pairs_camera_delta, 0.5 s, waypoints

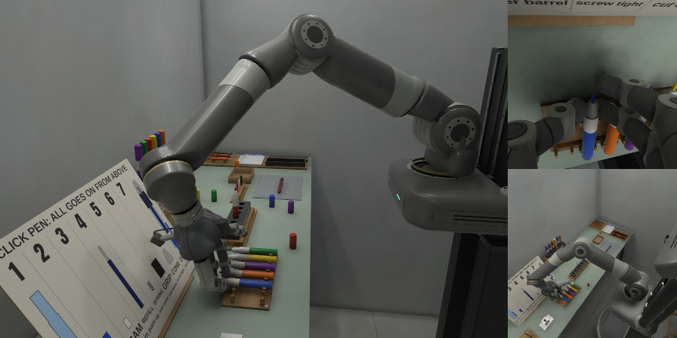R -66 233 835, 32 81 49, 13 -55 82, 10, tips 0 -18 176, 30 14 178, 0 15 178, -30 124 158. Base. Camera 522, -1 -95 -32

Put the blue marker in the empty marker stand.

position x=+15 y=-68 z=+4 rotation rx=-3.9 ry=-7.3 rz=+4.4 grip=-10 thumb thumb_x=+0 thumb_y=+14 thumb_z=-6 index index_x=+0 index_y=-10 index_z=-3 middle middle_x=+0 middle_y=-13 middle_z=-5 ring ring_x=+0 ring_y=-15 ring_z=+11 | base forward=+0 left=+0 turn_left=+0.0
